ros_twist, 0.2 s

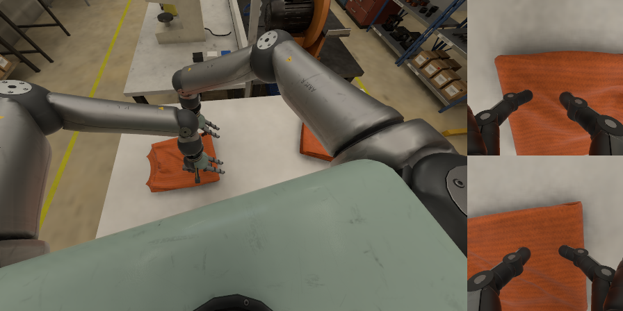R 585 29 92, 2 8 -100, -18 -98 -8, 36, tips 0 -28 145, 23 102 130, 0 25 146, -23 100 132. L 398 57 90, 2 7 -100, 18 98 7, 34, tips 0 28 144, 23 -102 129, 0 -24 146, -23 -99 132. Base. Camera 116 -16 739, 42 -13 -90, -29 -96 0

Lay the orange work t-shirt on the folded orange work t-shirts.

right_twist: {linear: {x: -0.001, y: -0.065, z: -0.016}, angular: {x: 0.01, y: 0.00, z: 0.23}}
right_gripper: {position: 0.036}
right_thumb: {thumb_x: 0.000, thumb_y: 0.000, thumb_z: 0.000}
right_index: {index_x: 0.000, index_y: 0.000, index_z: 0.000}
right_middle: {middle_x: 0.000, middle_y: 0.009, middle_z: 0.000}
right_ring: {ring_x: 0.000, ring_y: 0.000, ring_z: 0.000}
left_twist: {linear: {x: -0.014, y: -0.088, z: -0.017}, angular: {x: 0.02, y: 0.00, z: 0.28}}
left_gripper: {position: 0.036}
left_thumb: {thumb_x: 0.000, thumb_y: 0.007, thumb_z: 0.006}
left_index: {index_x: 0.000, index_y: -0.005, index_z: -0.004}
left_middle: {middle_x: 0.000, middle_y: -0.015, middle_z: 0.007}
left_ring: {ring_x: 0.000, ring_y: -0.005, ring_z: -0.004}
cmd_vel: {linear: {x: 0.000, y: 0.000}, angular: {z: 0.00}}
